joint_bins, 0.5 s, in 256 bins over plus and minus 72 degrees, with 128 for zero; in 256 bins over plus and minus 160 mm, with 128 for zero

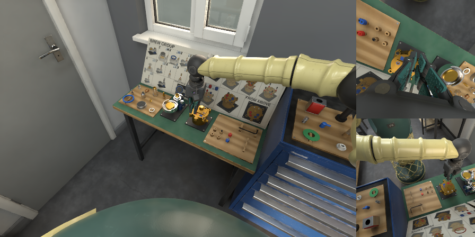R joints 99 2 72 86 101 74 -107, 693 248 883, 0 0 -100, -13 99 0, 9. Torso joints 625. Camera 120 37 1472, 60 31 -74, 46 -89 0

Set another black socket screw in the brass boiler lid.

125 125 127 126 125 127 113 1 128
